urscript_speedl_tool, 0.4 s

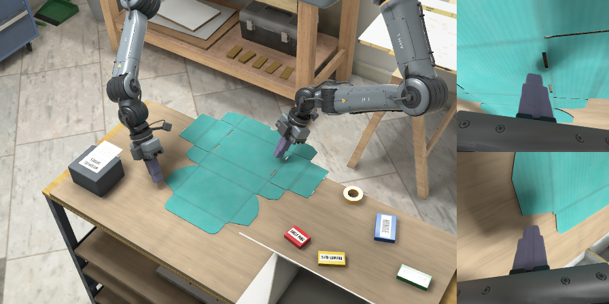R -291 1331 1187, 26 85 -47, 70 -49 -51, 0. L 79 1328 1267, -44 88 -19, 52 8 -85, 0. Base. Camera 1380, -4 72 69, 100 6 0

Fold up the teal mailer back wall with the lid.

speedl(in_tool([-0.030, 0.034, 0.032, -0.15, -0.02, 0.05]), a=5) # right
rq_move(255) # right
speedl(in_tool([0.067, -0.185, -0.022, 0.18, -0.40, 0.49]), a=5) # left
rq_move(255) # left
set_base([0.000, 0.000, 0.000])
